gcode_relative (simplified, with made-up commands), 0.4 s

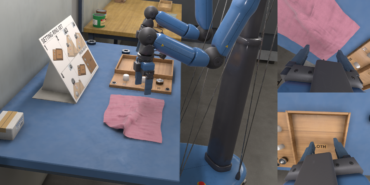R 343 -286 96, 19 -5 -98, -28 -96 -1, 65. L 503 149 102, 0 0 -100, 0 -100 0, 94. Base. Camera 1065 1364 722, -37 -82 -44, -92 37 8

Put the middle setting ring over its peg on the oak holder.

T1 G91 G1 X-2.4 Y-90.8 Z-2.6 A0.0 B0.1 C-4.8 S68.9
